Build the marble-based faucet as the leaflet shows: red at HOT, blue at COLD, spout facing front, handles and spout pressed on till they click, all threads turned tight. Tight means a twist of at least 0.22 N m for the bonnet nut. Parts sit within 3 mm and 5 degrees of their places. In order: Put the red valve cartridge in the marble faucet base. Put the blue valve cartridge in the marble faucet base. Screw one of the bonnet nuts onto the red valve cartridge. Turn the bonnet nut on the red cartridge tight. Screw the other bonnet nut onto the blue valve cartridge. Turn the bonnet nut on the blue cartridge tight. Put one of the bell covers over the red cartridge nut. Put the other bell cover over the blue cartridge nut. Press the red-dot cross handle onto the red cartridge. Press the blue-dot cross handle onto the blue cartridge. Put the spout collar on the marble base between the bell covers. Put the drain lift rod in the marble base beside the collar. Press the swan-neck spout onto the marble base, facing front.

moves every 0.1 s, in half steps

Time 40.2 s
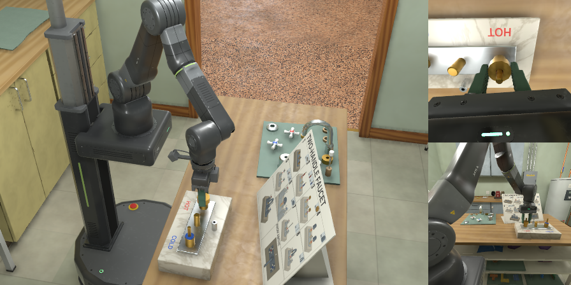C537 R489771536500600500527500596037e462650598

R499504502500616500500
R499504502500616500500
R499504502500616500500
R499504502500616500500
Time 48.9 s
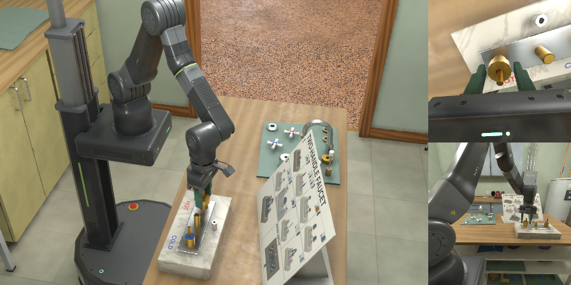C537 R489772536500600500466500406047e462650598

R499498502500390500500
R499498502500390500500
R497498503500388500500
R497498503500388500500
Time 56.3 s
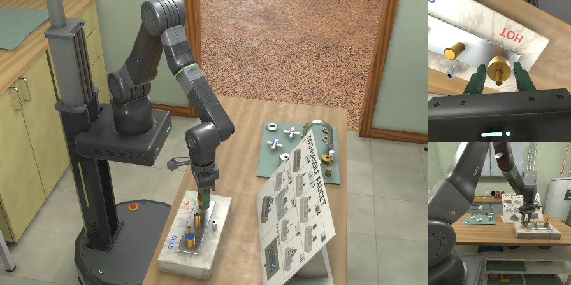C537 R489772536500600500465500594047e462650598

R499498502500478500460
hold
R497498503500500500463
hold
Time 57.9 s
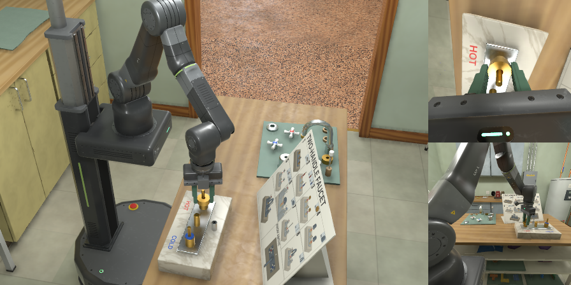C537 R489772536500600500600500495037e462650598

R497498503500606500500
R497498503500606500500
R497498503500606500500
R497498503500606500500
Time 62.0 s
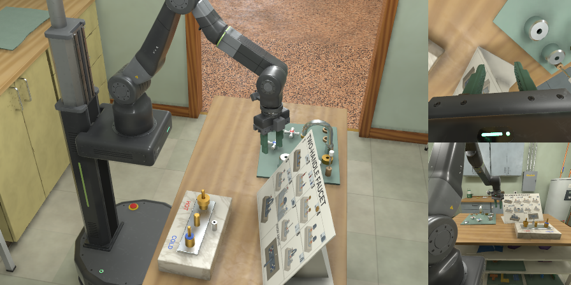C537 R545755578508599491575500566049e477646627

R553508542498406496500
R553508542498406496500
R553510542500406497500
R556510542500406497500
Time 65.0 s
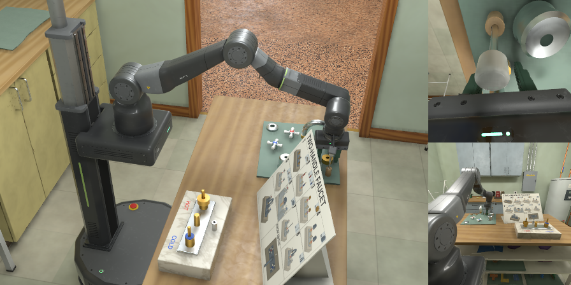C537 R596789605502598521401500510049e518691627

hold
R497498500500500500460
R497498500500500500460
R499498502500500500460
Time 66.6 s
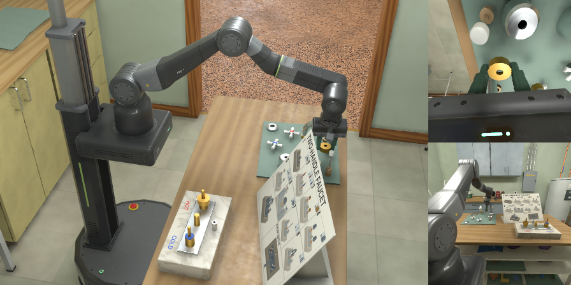C537 R591774605503598520401501512037e511678628

R393438506502516501500
R381462504499520502500
R377478490499524502500
R378482470502526501500
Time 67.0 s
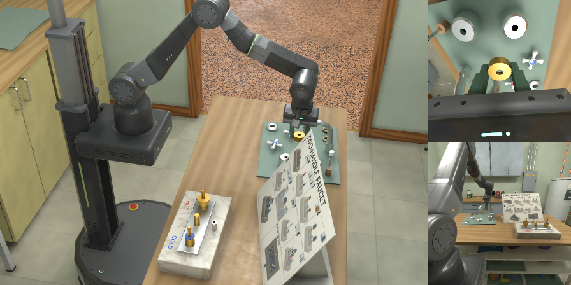C537 R566764605506598519404501527037e493657630

R386484448502526501500
R394484431499528502500
R405484417499530502500
R413484408500530500500
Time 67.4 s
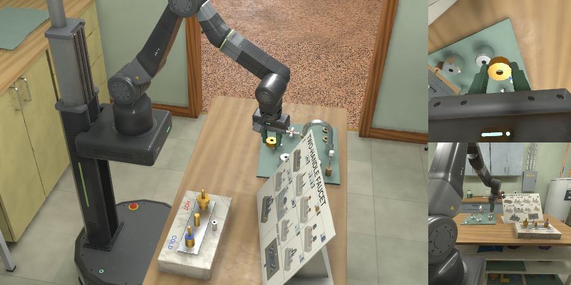C537 R543761591510598518412501547037e477647625

R419486400500532500500
R425486397499532502500
R429486395499532502500
R430486394499532502500
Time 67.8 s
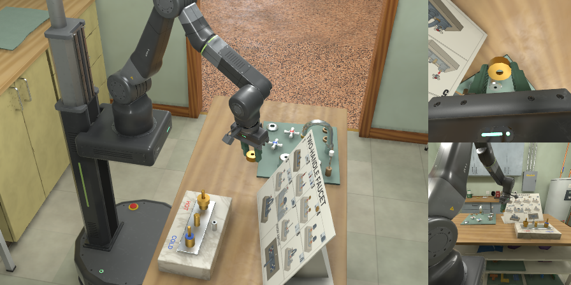C537 R526758569514598515426500567037e468645615

R429486392500532500500
R430486394500532500500
R430486394499530502500
R430486394499528502500
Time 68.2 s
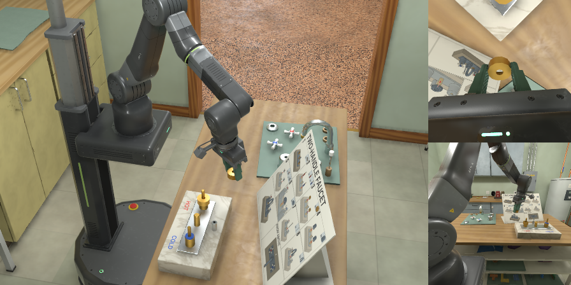C537 R511755544518598512444500583037e462646605

R430486394500528500500
R430486396500526500500
R430486396497524500500
R430488396497520500500
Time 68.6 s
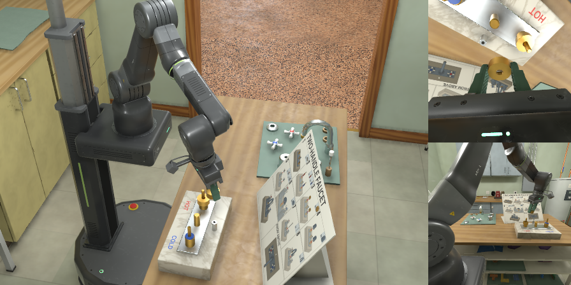C537 R495753520519598508462500592037e456651593

R432492398500518500500
R437498404500514500500
R455516436
R476528467497502500500
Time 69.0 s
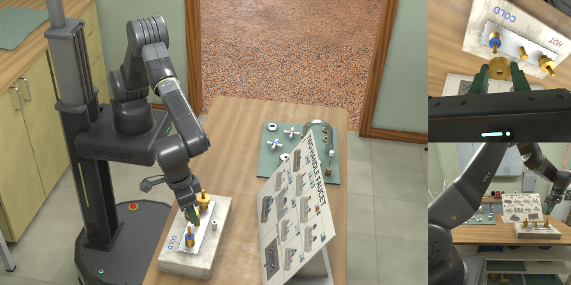C537 R482754500520598507471499596037e452659580

R491520489
hold
hold
R500498503
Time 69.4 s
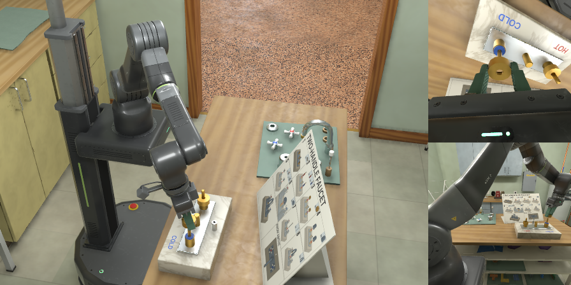C537 R481756499520598506472500596037e452660579

hold
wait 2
R500498506
hold
hold
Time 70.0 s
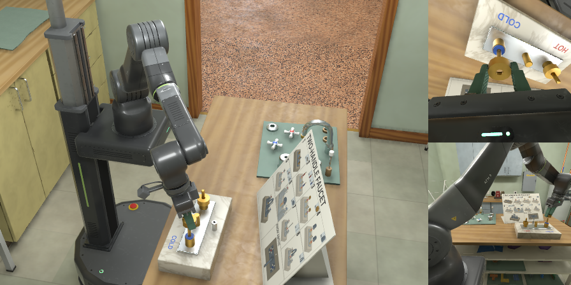C537 R481756499520598506472500596037e452660579

hold
R499512502
R499526502
R499532502
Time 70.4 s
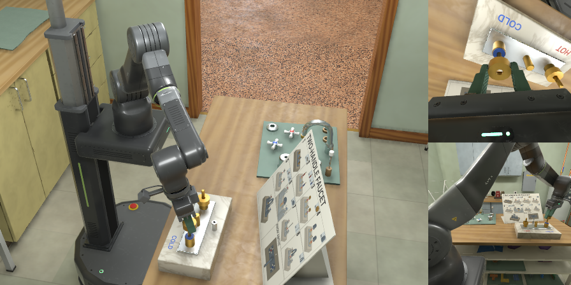C537 R481761499520598506472500596037e452661578

R499532502
R497534503
R497534503
R499528502
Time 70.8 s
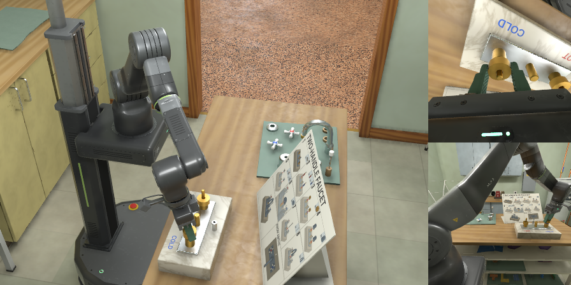C537 R481768499520598506471500596037e453664575

R499522502500500500510
R497512503
hold
hold
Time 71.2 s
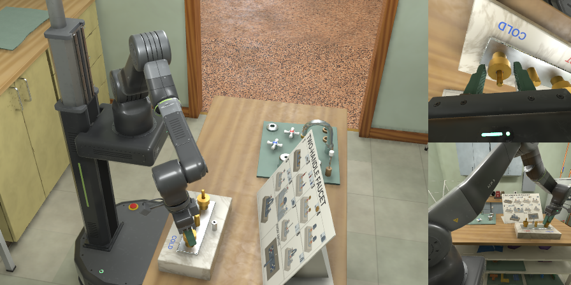C537 R481771499520598506471500596047e454665574

R500498503499500502500
R499498502497500510500
R497498500493500520500
R499498502491500526500
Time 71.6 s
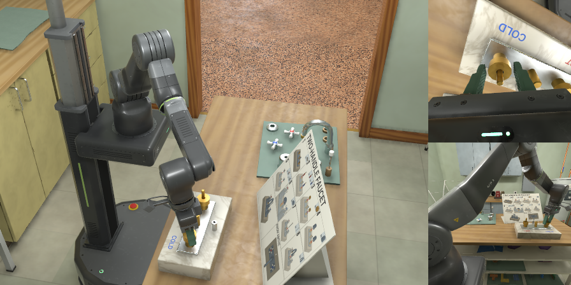C537 R481771499510600503472500596047e456665575

R496498502492500525500
R497498500496500515500
hold
R499498502
hold
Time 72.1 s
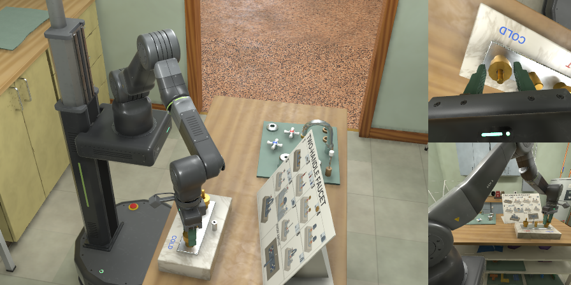C537 R480771499500600500471500596047e459666576

R499498504500500500460
R499498504500500500460
R499498502500500500460
R499498502500500500460
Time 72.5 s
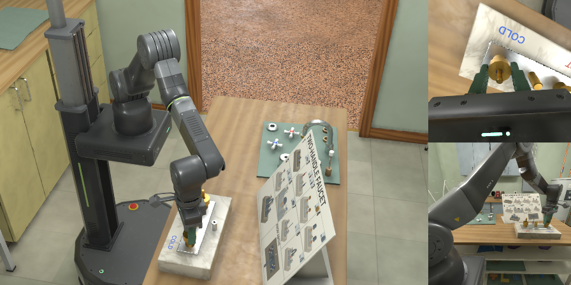C537 R480771499500600500471500596037e459666577

R499498502500500500490
R499498502500500500490
R499498502500508500490
R499498502500548500500
R499498502500588500500
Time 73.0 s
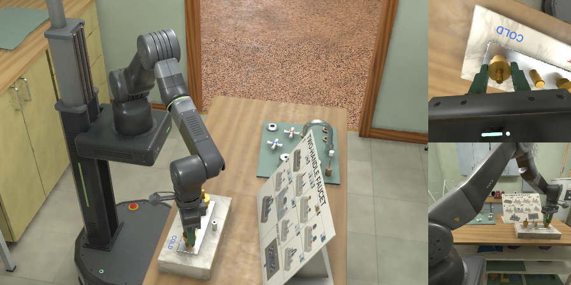C537 R480771499500600500479500598037e459666577

R499498502500606500500
R499498502500610500500
R499498502500610500500
R497498503500610500500
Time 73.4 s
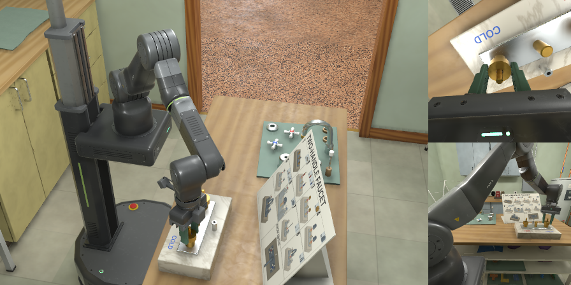C537 R480771499500600500564500577037e459666577

R497498503500610500500
R497498503500610500500
R497498503500610500500
R499498502500610500500
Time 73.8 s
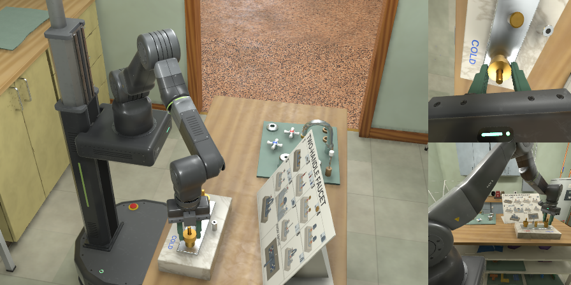C537 R480771499500600500600500503037e459666577

R500498503500610500500
R500498503500610500500
R500498503500610500500
R499498502500610500500
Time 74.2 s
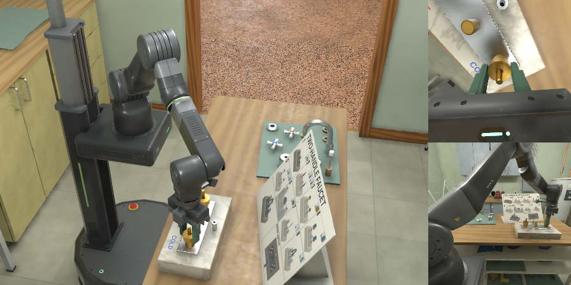C537 R480771499500600500576500435037e459666577

R499498502500610500500
R499498502500610500500
R500498503500610500500
R500498503500610500500
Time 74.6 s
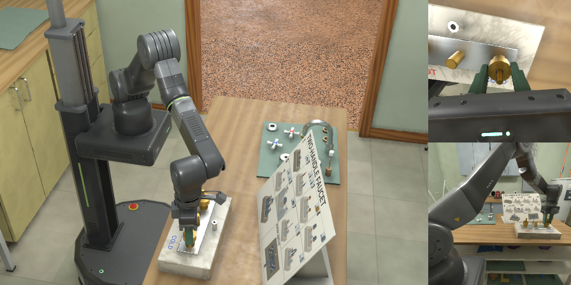C537 R480771499500600500502500400037e459666577

R500498503500608500500
R499498502500602500500
R499498502500564500500
hold
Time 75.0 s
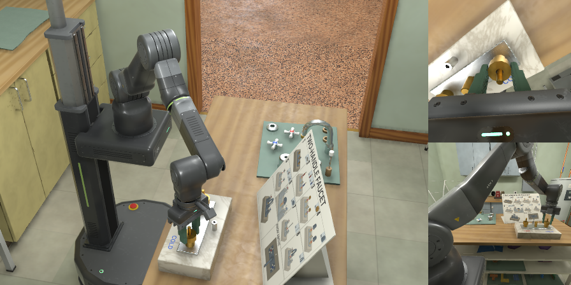C537 R480771499500600500430500428037e459666576

hold
hold
R499498502498500499510
hold
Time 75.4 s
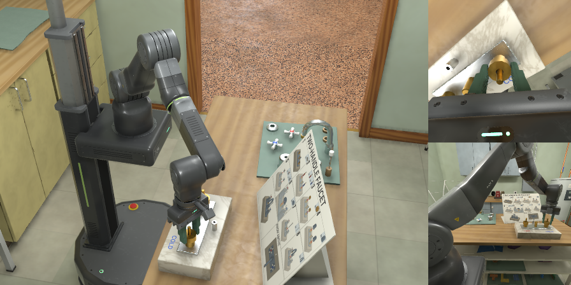C537 R480771499500600500429500429037e459666577

R499498502500500500500
hold
hold
hold
R500498503500474500500
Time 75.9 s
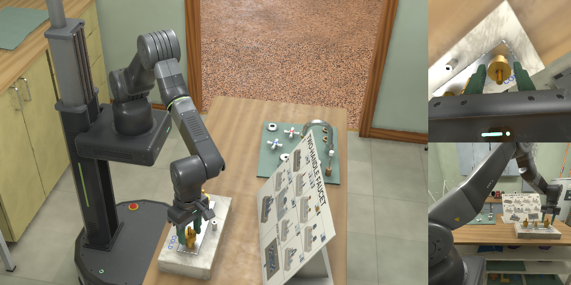C537 R480771499500600500429500429047e459666576

R500498503500428500500
R499498502500396500500
R497498503500388500500
R497498503500388500500
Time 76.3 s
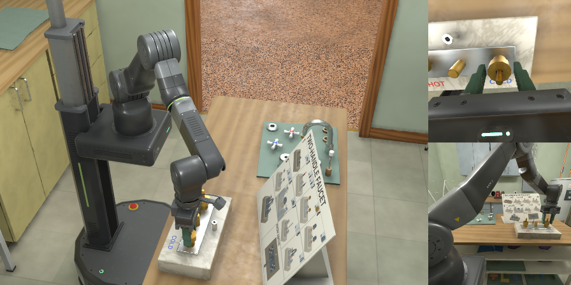C537 R480771499500600500490500400047e459666576

R499498502500386500500
R499498502500386500500
R500498503500386500500
R499498504500386500500
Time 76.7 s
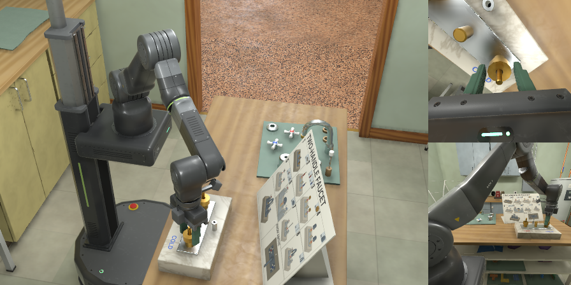C537 R480771499500600500570500429047e459666577

R497498503500386500500
R499498502500386500500
R499498502500388500500
R499498502500388500500
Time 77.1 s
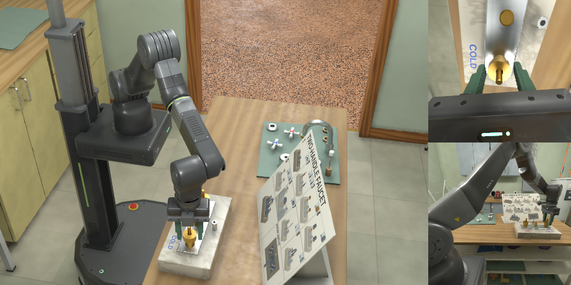C537 R480771499500600500600500508047e459666577

R497498503500386500500
R497498503500386500500
R499498502500386500500
R500498503500386500500
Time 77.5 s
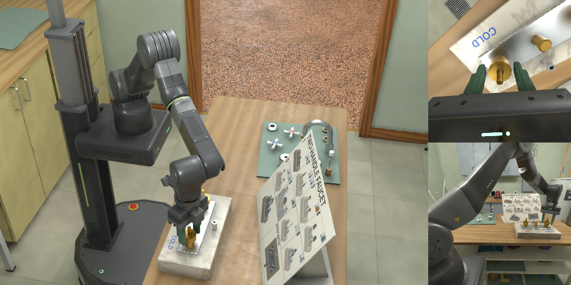C537 R480771499500600500558500581047e459666576

R500498503500386500500
R499496502500386500500
R499498502500386500500
R499498502500386500500
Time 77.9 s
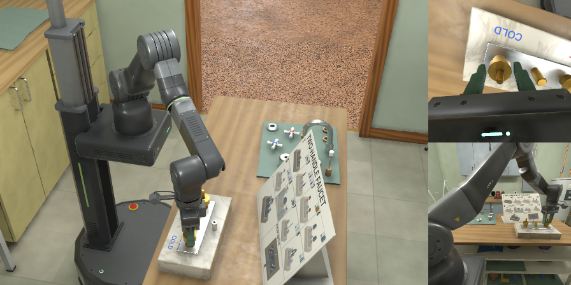C537 R480771499500600501475500597047e459666576

R497498503498388499500
R497498503498388499500
R499498502500386500500
R500498503499412502460
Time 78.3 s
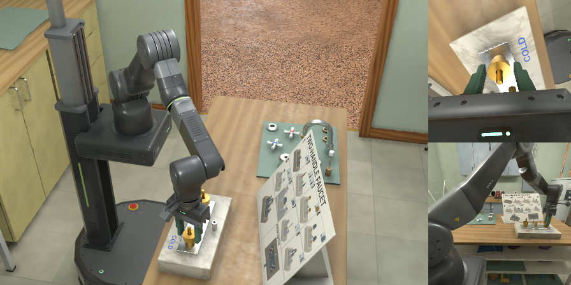C537 R480771499500600500415500553047e459666576

R500498503498458499460
R499496502498490499460
R497498500500500500462
R499498502
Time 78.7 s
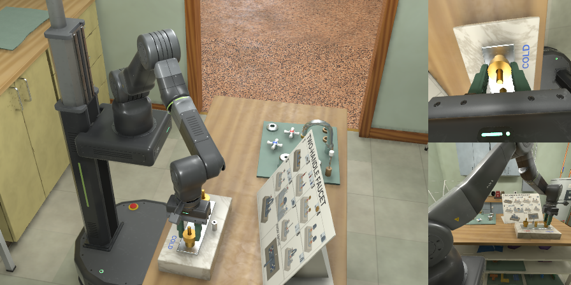C537 R480771499500600500403500525037e459666576

hold
R499498502500526500500
R499498502500572500500
R499498502500604500500
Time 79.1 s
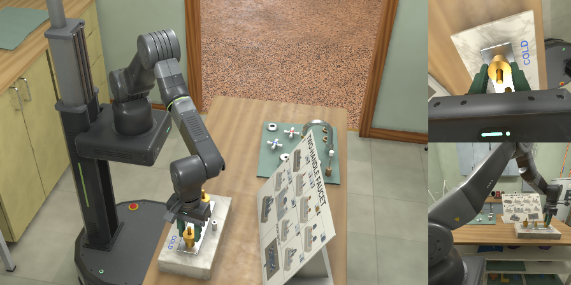C537 R480771499500600500409500540037e459666576

R499498502500612500500
R499498502500614500500
R499498502500614500500
R499498502500612500500
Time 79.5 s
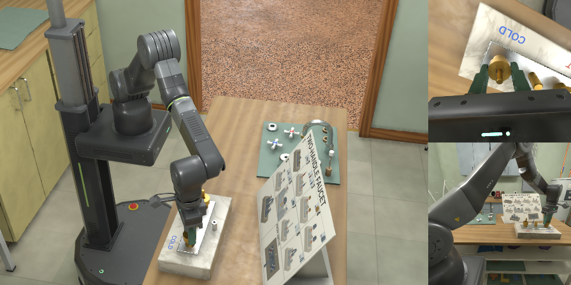C537 R481771499500600500481500598037e459666576

R497498503500612500500
R497498503500614500500
R497498503500614500500
R497498503500612500500
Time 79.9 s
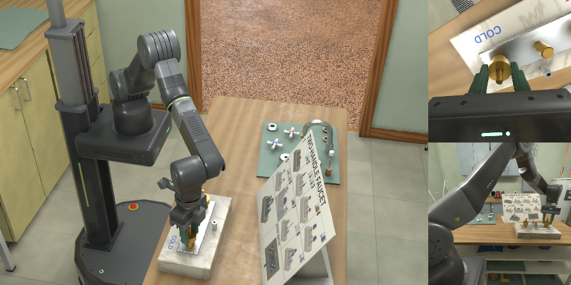C537 R480771499500600500563500578037e459666577

R497498503500612500500
R497498503500614500500
R497498503500614500500
R499498504500612500500
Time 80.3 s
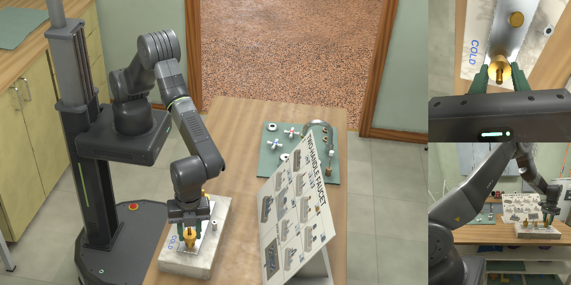C537 R480771499500600500600500503037e459666576

R499498504500612500500
R499498504500614500500
R500498503500614500500
R500498503500612500500
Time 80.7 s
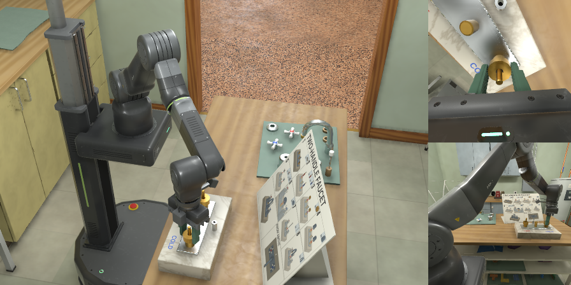C537 R480771499500600500567500425037e459666576

R500498503500612500500
R500498503500614500500
R500498503500614500500
R500498503500612500500
